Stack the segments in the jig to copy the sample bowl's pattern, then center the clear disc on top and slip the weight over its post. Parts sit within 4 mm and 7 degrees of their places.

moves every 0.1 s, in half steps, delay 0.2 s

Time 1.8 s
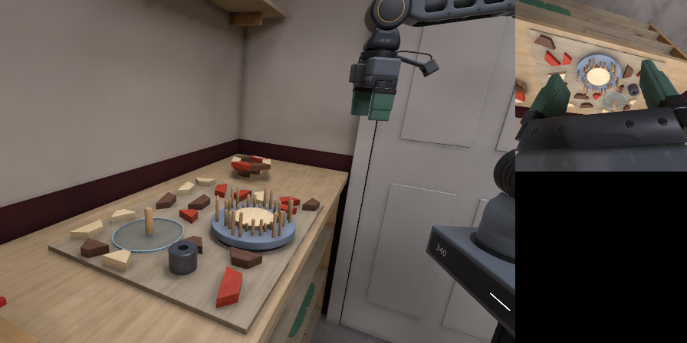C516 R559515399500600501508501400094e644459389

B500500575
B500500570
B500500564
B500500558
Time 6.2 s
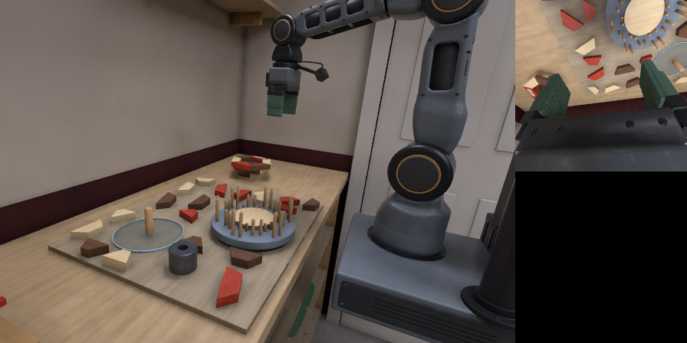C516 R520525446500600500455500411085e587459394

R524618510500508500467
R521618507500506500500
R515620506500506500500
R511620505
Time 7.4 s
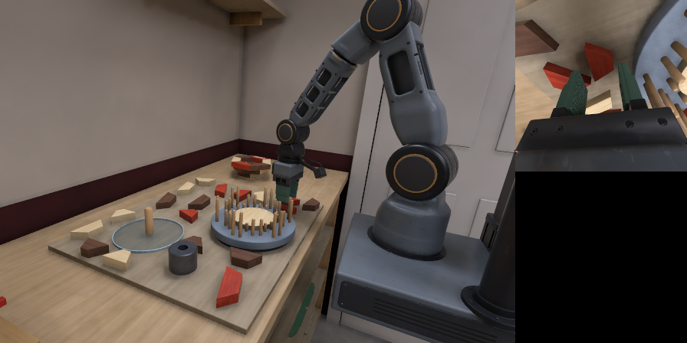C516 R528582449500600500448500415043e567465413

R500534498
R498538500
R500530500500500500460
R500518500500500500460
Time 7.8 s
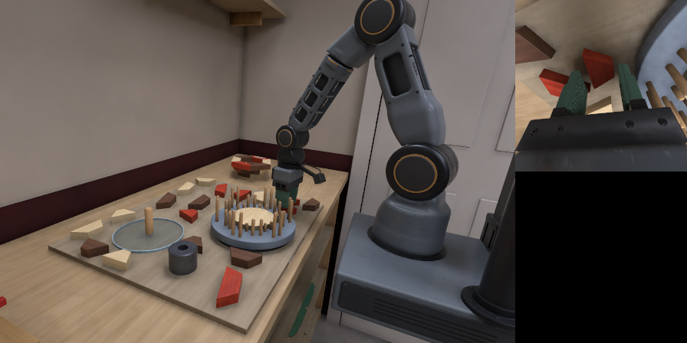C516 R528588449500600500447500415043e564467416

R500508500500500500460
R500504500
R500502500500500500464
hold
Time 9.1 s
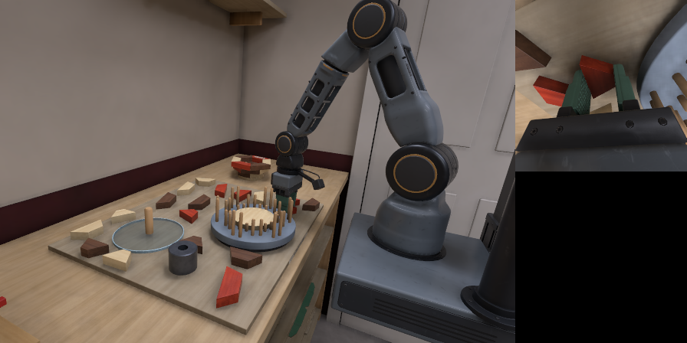C516 R527586449500600500447500415033e566466414

R476398479500482500500
R463406468498472500500
R442434452498456500500
R425468439500444500500
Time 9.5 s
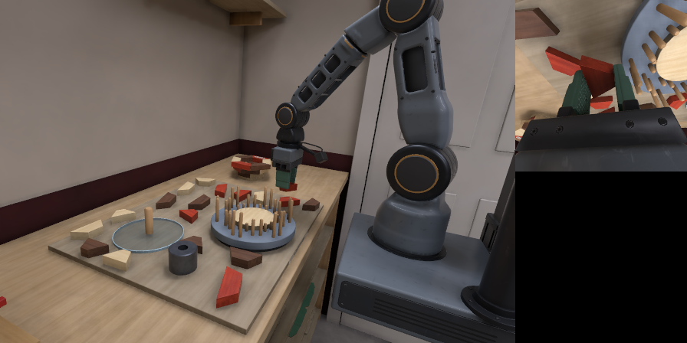C516 R524565445500600501457501410033e577461402

R421512437500442500500
R430544443498448500500
R450554460498462501500
R471548476500478502500
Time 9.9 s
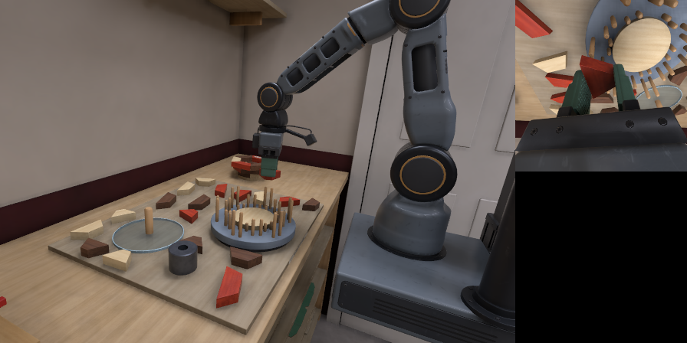C516 R509562432501600501495501400033e569462402

R488530489500490502500
hold
hold
R500500500
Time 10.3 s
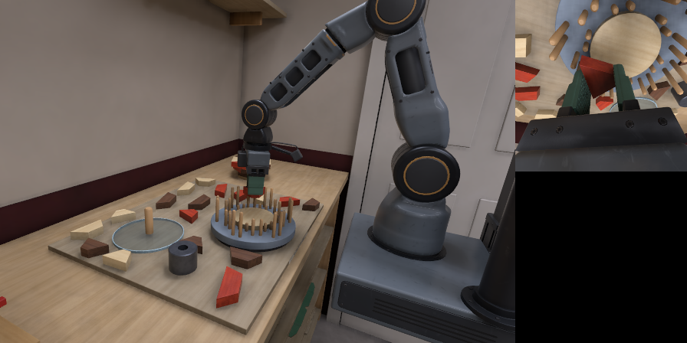C516 R503570427500600500510500400033e564464403

R498504500
R498520500
R499534498
R499536498
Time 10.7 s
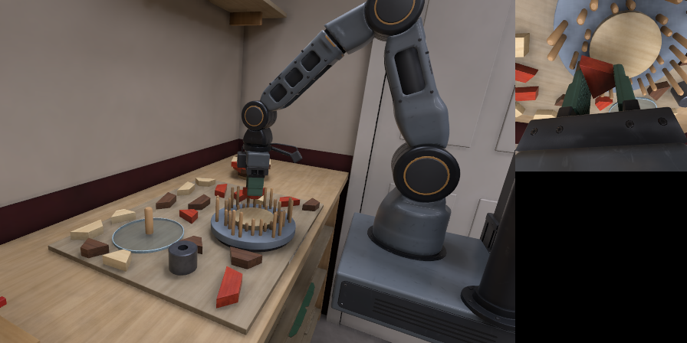C516 R503571427500600500510500400033e562465403

R500530500
R500522500
R500516500500500500510
R500508500
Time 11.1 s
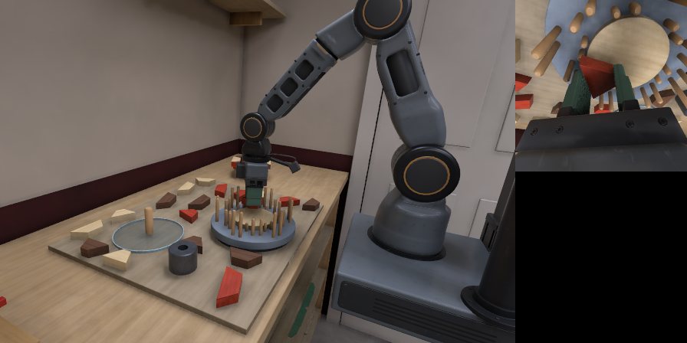C516 R503578427500600500510500400033e558467405

hold
hold
hold
hold
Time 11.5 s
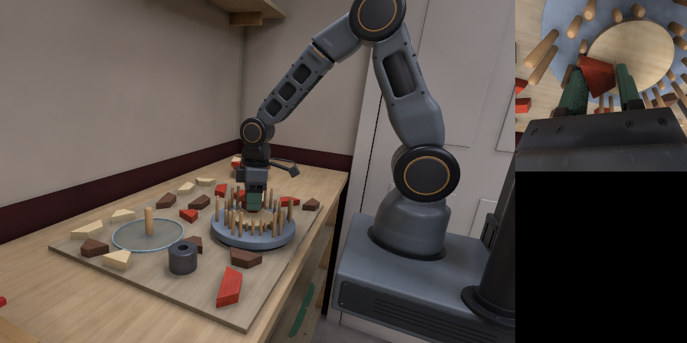C516 R503580427500600500510500400043e557467405

R500470500
R495440495500502500500
R476432471500510500500
R452440446500518500500
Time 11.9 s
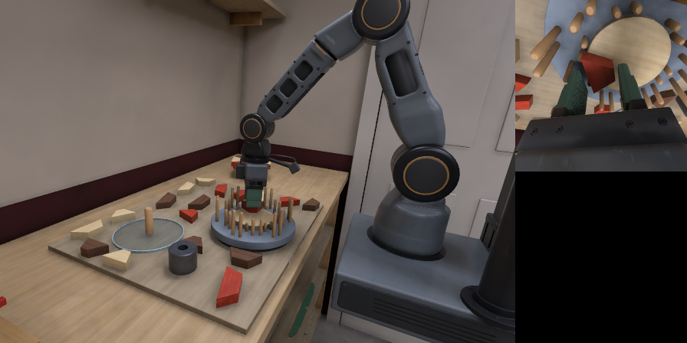C516 R502573427500600500509500400043e561465404

R435462430500522498500
R429486422500526500500
R425510421500528500500
R427526422498526500500
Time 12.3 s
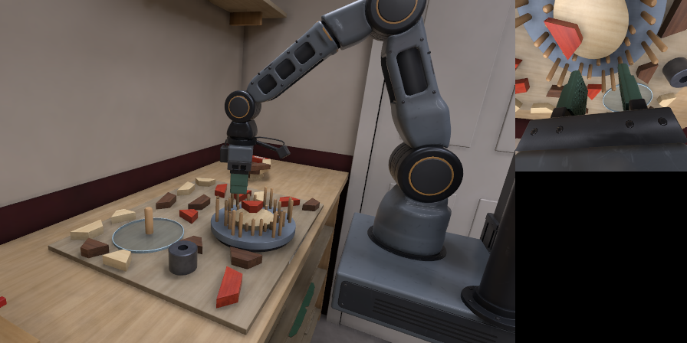C516 R490564412500600501493501400043e559466399

R435548430498524500500
R445564441500522502500
R463570460500514502500
R482564481
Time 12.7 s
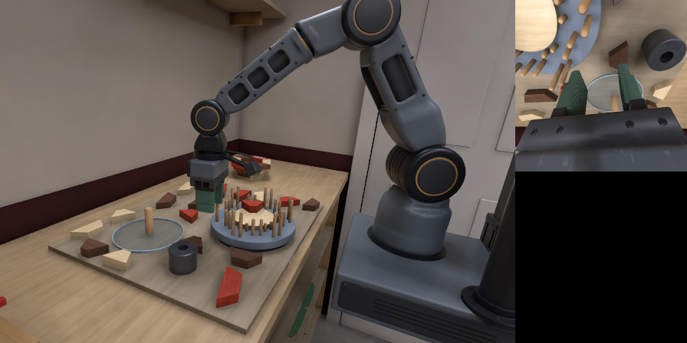C516 R476574396500600501474501403043e545473394

R493540494498502501500
hold
R502500500500500500500
hold
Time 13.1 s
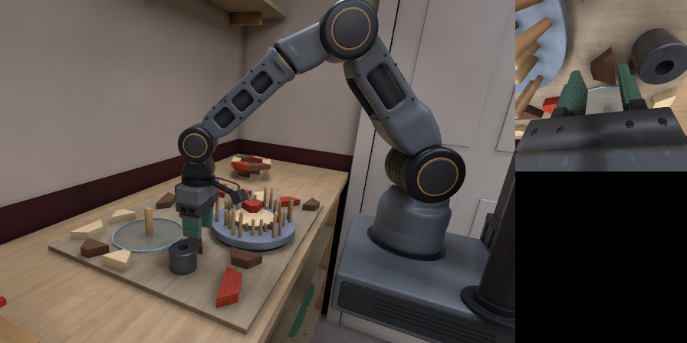C516 R473583394500600500472500404043e539477393

R500504500
R500516500
R500530498
R500534498500502500500
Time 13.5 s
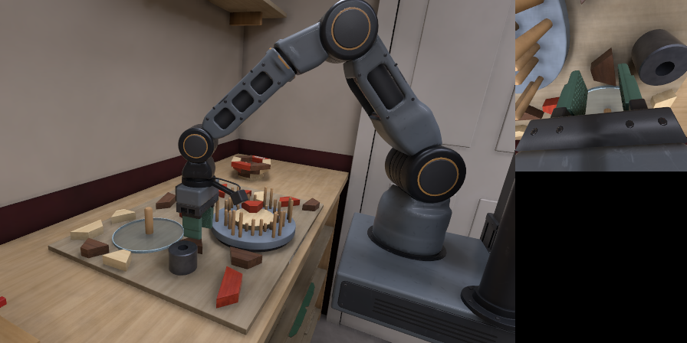C516 R473584394500600500472500404043e538478393

R500528500500502500460
R502518500500500500460
R500508500500500500460
hold
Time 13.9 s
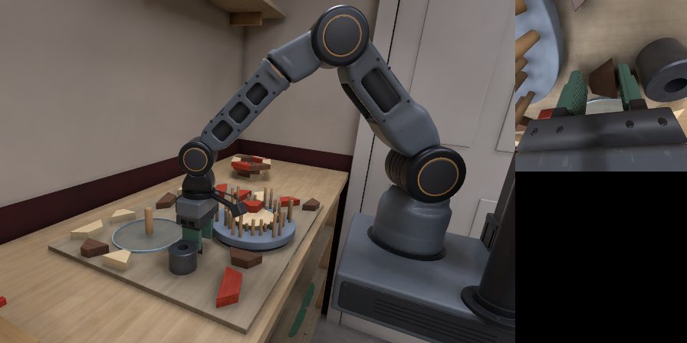C516 R474590393500600500471500404043e535480393

R500500500500500500464
hold
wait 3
R500474502
R503444505500504500500
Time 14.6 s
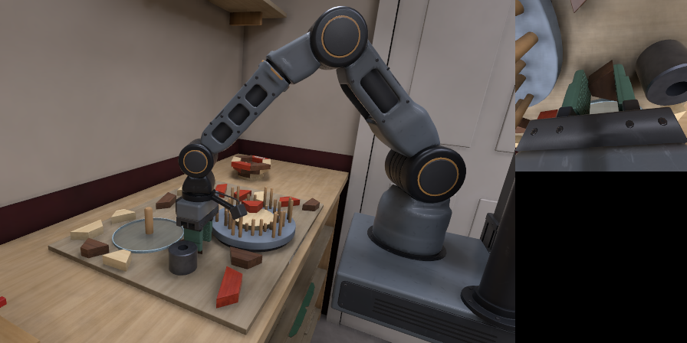C516 R474590393500600500471500404033e535481393

R510416511500520500500
R516402519500538500500
R524414527500554500500
R530436535500568500500
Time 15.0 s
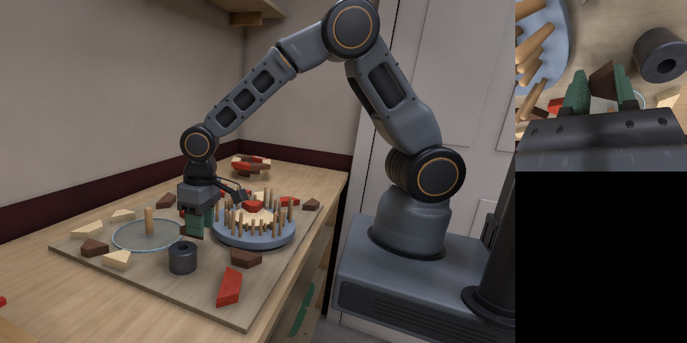C516 R475577395500600500461500408033e545473394

R531458539500574498500
R531474539500574498500
R532488537500572500500
R532496537500574500500
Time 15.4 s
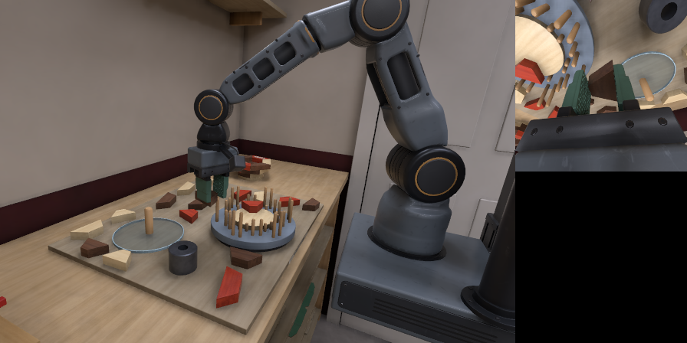C516 R481563403500600500421500439033e554467396

R529504538500574500500
R529512538500572500500
R532520537500572498500
R530526535500570498500
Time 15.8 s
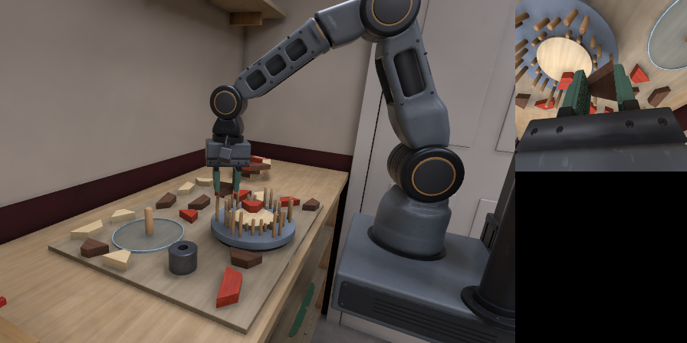C516 R488563411500600500400500491033e559466399

R522534528500556500500
R516536519500538500500
R508522510500518500500
hold
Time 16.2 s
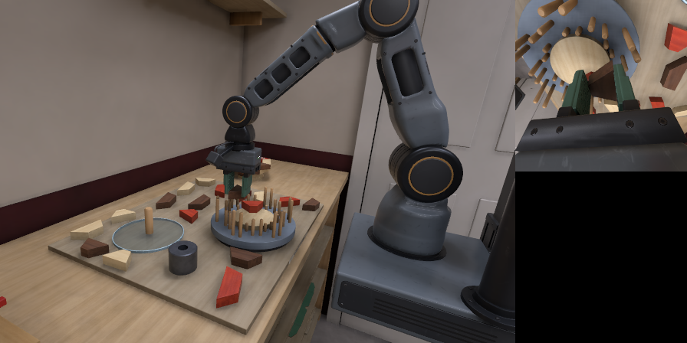C516 R493570418500600500407500537033e558466401

R500500500
hold
hold
R500508500502500500500
R500518500
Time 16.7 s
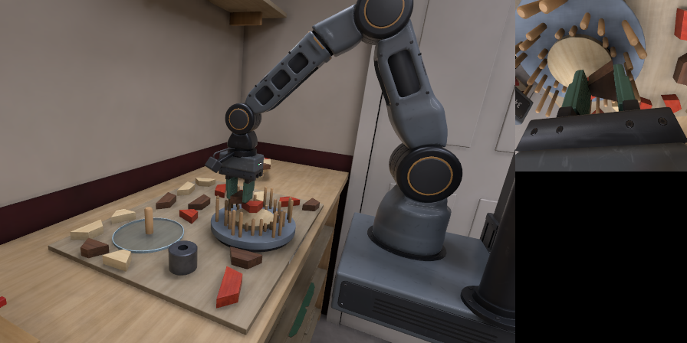C516 R494572419500600500409500541033e557466402

R500522498
R502522500
R504520501
R504516501
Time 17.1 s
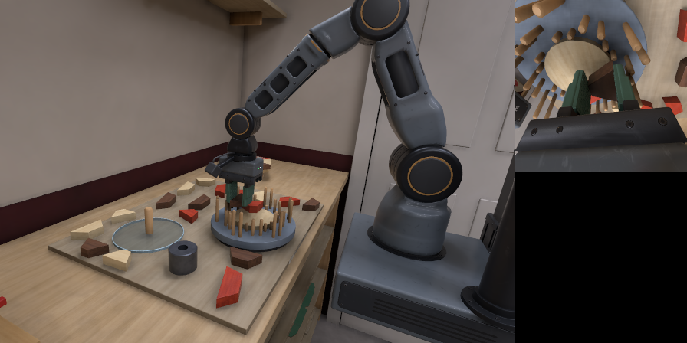C516 R494575419500600500409500541033e555468402

R501516502
R501516502500500498510
R500510500
hold
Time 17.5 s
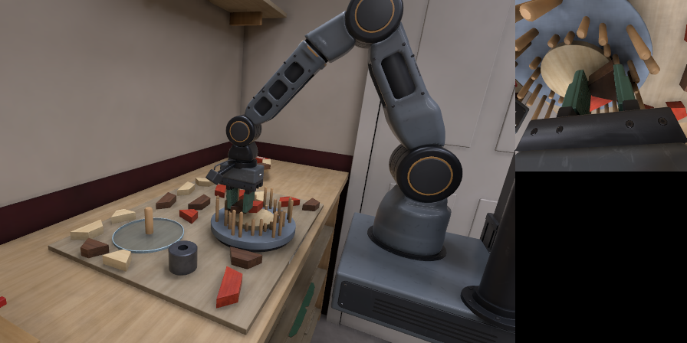C516 R495579419500600500409500541033e553469403

hold
R500502500
hold
hold
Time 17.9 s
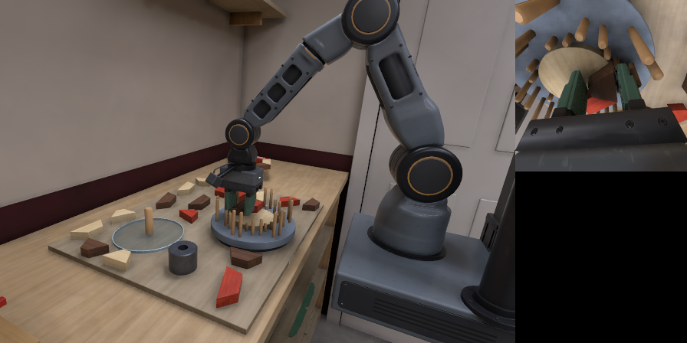C516 R495580419501600501409500541043e552469403

hold
R500474500
R497446497500498502500
R480428482500482502500
R457426466500462500500
